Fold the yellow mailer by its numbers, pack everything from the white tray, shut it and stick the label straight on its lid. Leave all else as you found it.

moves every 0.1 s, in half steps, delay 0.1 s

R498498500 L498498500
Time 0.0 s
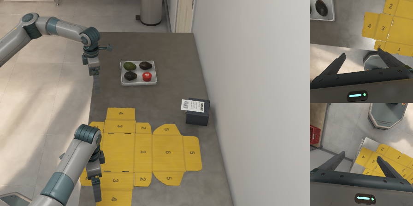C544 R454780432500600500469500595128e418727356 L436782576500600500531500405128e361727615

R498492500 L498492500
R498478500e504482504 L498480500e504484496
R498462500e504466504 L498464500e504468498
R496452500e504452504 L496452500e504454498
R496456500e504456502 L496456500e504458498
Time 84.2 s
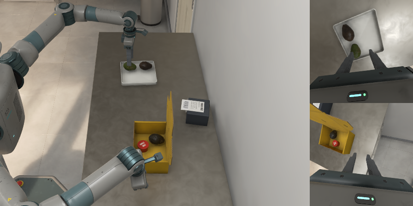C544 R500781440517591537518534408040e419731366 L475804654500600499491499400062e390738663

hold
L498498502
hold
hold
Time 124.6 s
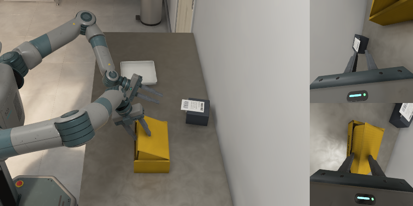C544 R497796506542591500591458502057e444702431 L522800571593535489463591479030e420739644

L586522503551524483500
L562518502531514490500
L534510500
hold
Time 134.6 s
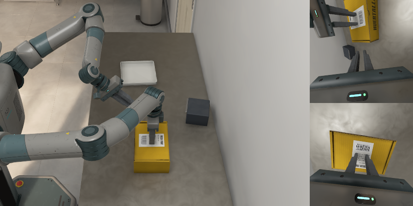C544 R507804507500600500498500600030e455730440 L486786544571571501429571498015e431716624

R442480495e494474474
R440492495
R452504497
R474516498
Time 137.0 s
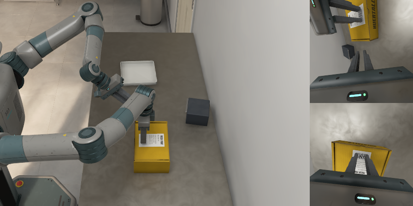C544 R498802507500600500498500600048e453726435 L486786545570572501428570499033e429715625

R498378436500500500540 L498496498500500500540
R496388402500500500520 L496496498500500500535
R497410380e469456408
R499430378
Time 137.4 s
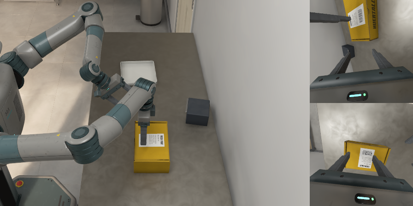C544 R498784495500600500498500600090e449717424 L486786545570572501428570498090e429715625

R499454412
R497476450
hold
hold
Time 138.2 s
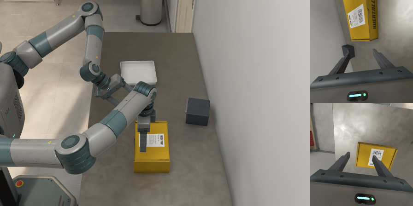C544 R498778483500600500498500600090e446714416 L486786545570572501428570498090e429715625

hold
hold
hold
hold
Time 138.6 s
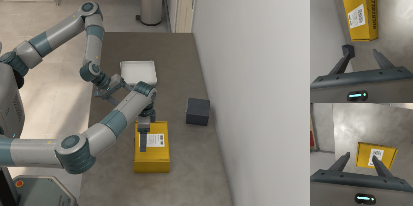C544 R498778483500600500498500600090e446714416 L486786545570572501428570498090e429715625

done
